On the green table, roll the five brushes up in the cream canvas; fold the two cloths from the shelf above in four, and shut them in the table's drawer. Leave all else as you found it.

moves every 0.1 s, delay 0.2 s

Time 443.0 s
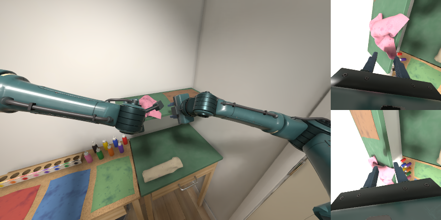C531 R505569362457550575519586453043e601554304 L468566349481548586518588455047e412509282 E488530

R483515489516502506500 L500519491515501505500
R484514491515502506500 L500519494513500505500
R488511493512502504500 L500515497510500504500
R492507495508502502500 L500510499507500503500e512510508
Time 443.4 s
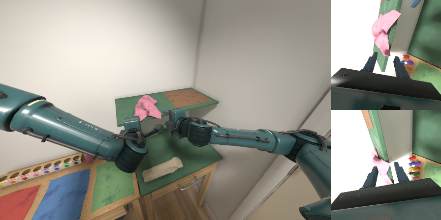C531 R497575356454525585509597476046e597567303 L468574344480524595509597477047e419516288 E488530

R496503498504501501500 L500506500e508503504
R498501499
L500500500500500500500
hold
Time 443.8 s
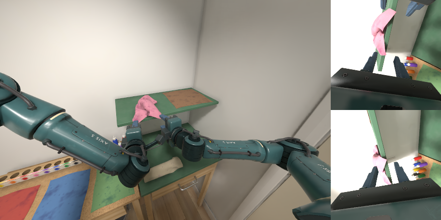C531 R495577354455518588507598483046e595571303 L468577344479517596507598484047e423519290 E488530

R500500501 L499500500
R499500503 L498500502
R499500506 L498500505
R497500509501500500500 L497500509
R496500512 L496501512
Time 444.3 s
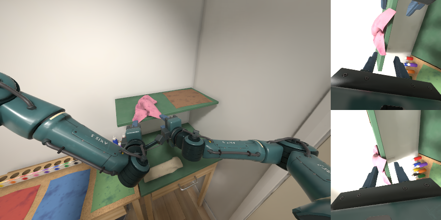C531 R495577355455518588507598483046e595572303 L468577344480517596507598484047e422519290 E488530

R496500513 L495501513
R496500513 L495500513
R496500513 L495500512
R496500513 L495500512
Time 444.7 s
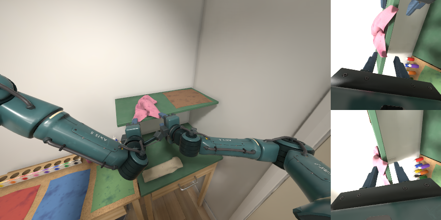C531 R493577359455517588507599484046e593572304 L466577348479517596507598484047e421519290 E488530

R496500510 L496500510
R497500507500500500495 L497500507500500500494
R499499504 L499499503e501497499
R500498501500500500492 L500498501500500500488
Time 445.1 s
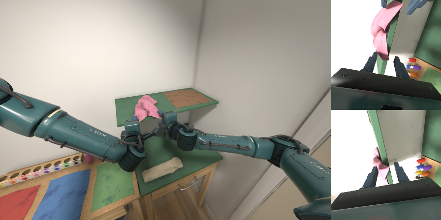C531 R491577365455517588507599484045e591571306 L464577354479517596506598484047e419519289 E488530

L501498500
R500498499500500500493 L500498500500500500493
R500498499 L500498499
R501498499500500500493 L500498499500500500490
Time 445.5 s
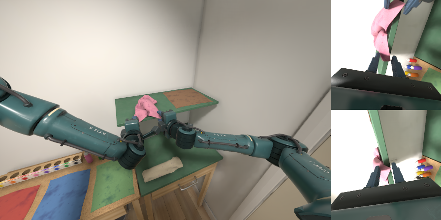C531 R491577365455517588507599484028e590571306 L464577354479517596506598484028e419518289 E488530

R501498500 L500498499500500500490
R500498500500500500492 L500498500500500500493
R500498499 L500498500
R500498499500500500496 L500498500500500500494
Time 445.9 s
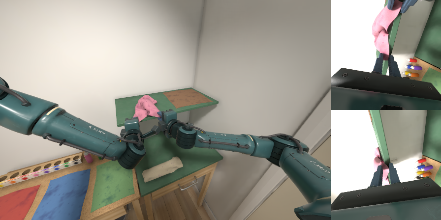C531 R491576365455517588507599484014e591571306 L464576354480517596506598484016e419518289 E488530

L501498499
R500499500
L501499499500500500505
R500499500500500500495 L500500500500500500495
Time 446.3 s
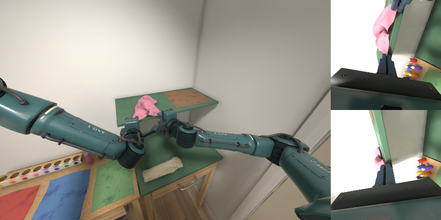C531 R491575365455517588507599484003e591570306 L464575354479517596506598484002e419517289 E488530

L500500500
R500499500 L500500500
hold
hold
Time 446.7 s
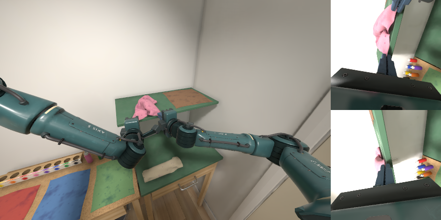C531 R491575365455517588507599484002e591570306 L464575354479517596506598484002e419517289 E488530

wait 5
R501497499 L499497499
R503494499 L498493498500501500500
R505489500499499500500 L497488497500501499500
R506485500498498500500 L496485496499501499500
R507482499498497500500e511483499 L495482495499502499500e490484489
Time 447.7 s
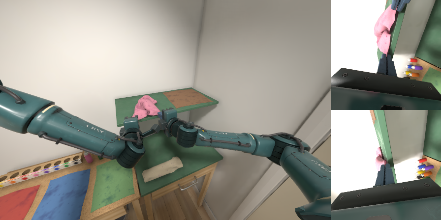C531 R492573365455517588507598484002e592569306 L464573353480517596506598484002e417515287 E488530

R508480499e511482499 L494481494499502499500
R508480499499498500500 L494480494499501499500
R508480499498497500500 L494481494498501499500
R508480499497497500500 L495480494498502499500
